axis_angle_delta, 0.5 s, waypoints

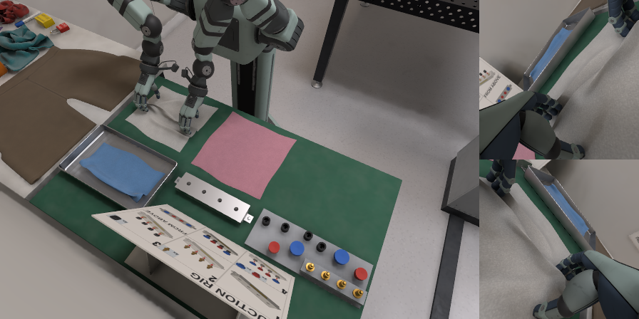R 405 -149 12, 1 1 -100, 100 1 1, 62, tips 12 1 105, 18 74 105, 3 78 105, -11 75 102. L 409 34 13, 3 1 -100, -100 -1 -3, 63, tips 12 -1 104, 18 -77 105, 3 -77 105, -11 -77 102. Base. Camera 868 515 802, -45 -27 -85, -51 86 -1

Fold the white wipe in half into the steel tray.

right position: 0.0 0.0 -0.3; rotation: 0.16 0.96 0.23 1.0; gripper: 0.0; thumb: 0.4 5.3 -1.6; index: -0.1 -3.8 -0.8; middle: 0.0 -3.0 -0.5; ring: 0.0 -1.5 0.0
left position: 0.0 0.0 -0.3; rotation: 0.07 -0.97 0.21 0.2; gripper: 3.4; thumb: 0.1 -0.4 0.0; index: 0.0 2.1 0.0; middle: 0.0 2.0 0.0; ring: 0.0 2.1 0.0
base: 0.0 0.0 0.0
